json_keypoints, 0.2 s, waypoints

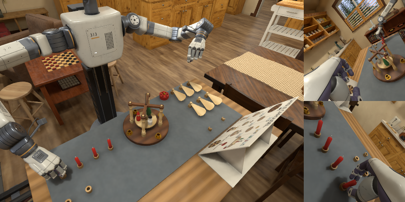R 546 -452 71, 1 -1 -100, 87 50 0, 18, tips 15 30 124, 24 63 125, 7 64 125, -10 40 66, -22 39 60. L 517 295 290, 19 -36 -91, -43 81 -41, 18, tips 17 -24 107, 17 -70 108, 7 -44 74, -10 -40 66, -21 -39 59. Base. Camera 1019 -356 746, -57 46 -68, 61 79 2
{"right": {"points": [545.7, -451.7, 191.4, 529.8, -461.9, 71.4, 562.8, -442.9, 71.4], "thumb": [15.3, 30.5, 124.4], "index": [23.6, 63.5, 125.5], "middle": [6.6, 63.6, 125.0], "ring": [-9.9, 39.9, 66.3], "little": [-21.6, 38.6, 59.8]}, "left": {"points": [494.0, 338.2, 399.6, 508.7, 310.2, 282.3, 525.0, 279.8, 297.6], "thumb": [16.7, -24.0, 106.6], "index": [17.1, -69.6, 107.7], "middle": [6.6, -43.9, 73.7], "ring": [-10.1, -40.0, 65.8], "little": [-21.3, -39.3, 59.4]}, "base": [0.0, 0.0, 0.000]}

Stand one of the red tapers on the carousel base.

{"right": {"points": [546.1, -452.5, 191.5, 532.9, -460.1, 71.5, 559.6, -444.8, 71.6], "thumb": [15.4, 34.4, 124.4], "index": [23.6, 58.6, 125.5], "middle": [6.6, 59.7, 125.0], "ring": [-9.9, 40.0, 65.6], "little": [-21.4, 38.6, 59.8]}, "left": {"points": [494.0, 338.5, 400.1, 508.6, 310.7, 282.8, 525.0, 280.1, 298.2], "thumb": [16.7, -23.9, 106.7], "index": [16.2, -69.9, 107.1], "middle": [6.6, -43.8, 73.0], "ring": [-10.2, -40.0, 65.5], "little": [-21.0, -39.4, 59.4]}, "base": [0.1, 0.0, 0.000]}
